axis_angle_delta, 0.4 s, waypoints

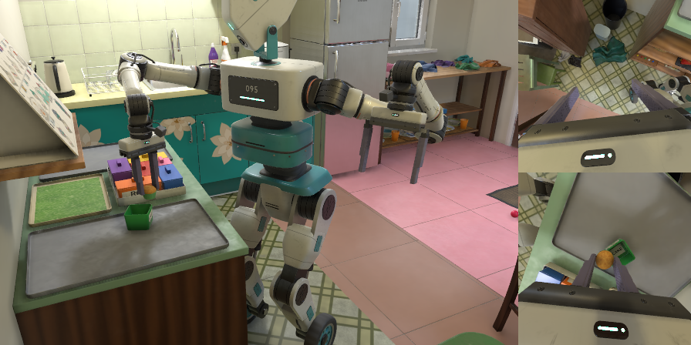R 497 -140 117, 0 0 -100, 99 -11 0, 42. L 225 500 221, 26 0 -97, 0 -100 0, 128. Base. Camera 1271 870 675, -74 -56 -39, -60 80 -2

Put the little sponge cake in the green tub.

right position: 1.6 -0.2 -0.8; rotation: -0.02 0.04 -1.00 0.5; gripper: 4.2
left position: 0.0 0.0 0.0
base: 0.0 0.0 0.0
